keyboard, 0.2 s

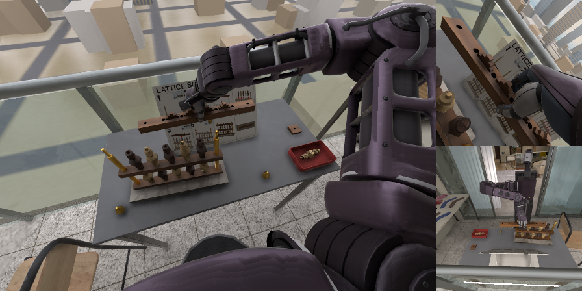R -62 334 350, 0 100 0, -56 0 83, 31, tips 13 22 106, 17 64 107, 4 69 105, -12 55 105, -23 62 92. Base. Head -15 54. Camera 623, 0 81 58, 100 0 0

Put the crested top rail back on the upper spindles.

> a39 r17 s26 e2 x14
